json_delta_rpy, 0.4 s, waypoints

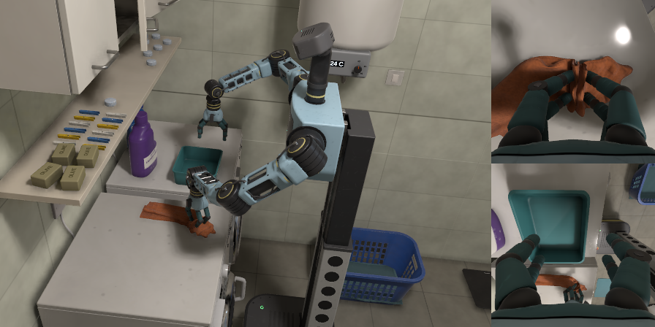R 438 -376 1051, 0 0 -100, -100 0 0, 94, tips 19 -55 131, 19 55 131, -19 55 131, -19 -55 131. L 438 -9 869, 0 0 -100, -71 70 0, 7, tips 19 20 130, 19 -3 131, -19 -9 127, -19 22 129. Base. Camera 187 1386 2106, 4 -83 -56, -99 -9 6

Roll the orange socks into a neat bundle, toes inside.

{"right": {"position": {"x": 0.5, "y": -0.2, "z": -0.3}, "grip": 0.85, "thumb": {"thumb_x": 0.0, "thumb_y": -0.2, "thumb_z": 0.0}, "index": {"index_x": 0.0, "index_y": 0.4, "index_z": -0.1}, "middle": {"middle_x": 0.0, "middle_y": 0.4, "middle_z": -0.1}, "ring": {"ring_x": 0.0, "ring_y": -0.4, "ring_z": -0.1}}, "left": {"position": {"x": 1.7, "y": -1.3, "z": -2.2}, "rotation": {"roll": -0.1, "pitch": -0.1, "yaw": 0.0}, "grip": 0.00, "thumb": {"thumb_x": -0.1, "thumb_y": -27.3, "thumb_z": -12.7}, "index": {"index_x": 0.0, "index_y": 37.4, "index_z": -30.5}, "middle": {"middle_x": 0.0, "middle_y": 29.5, "middle_z": -19.4}, "ring": {"ring_x": 0.0, "ring_y": -33.9, "ring_z": -17.0}}, "base": {"forward": -0.1, "left": 0.0, "turn_left": 0.0}}
